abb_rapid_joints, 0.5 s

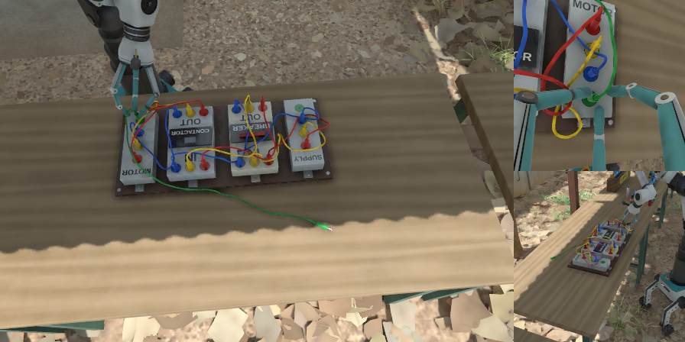R joints 136 31 -134 141 95 -83 -106, 435 -234 90, 10 -49 -86, -94 -34 9, 24, tips 0 -19 199, 16 9 200, -16 9 199. Torso joints 281. Base. Camera 1071 -445 876, -30 33 -90, 76 65 -2
MoveAbsJ [135.8,31.2,-133.9,141.2,94.9,-82.5,-106.1], vmax, fine, tool0;
g_MoveTo 24.4;
Set_thumb [0.0,-18.7,199.1];
Set_index [16.2,9.2,199.9];
Set_middle [-16.1,9.0,199.5];
Set_torso [281.0];
Set_base [0.0,0.0,0.0];

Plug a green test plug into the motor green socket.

MoveAbsJ [137.3,58.8,-129.8,138.0,102.0,-73.7,-126.0], vmax, fine, tool0;
g_MoveTo 14.7;
Set_thumb [0.0,-13.8,199.1];
Set_index [10.9,6.8,199.6];
Set_middle [-12.1,7.0,199.5];
Set_base [-0.2,0.1,0.0];
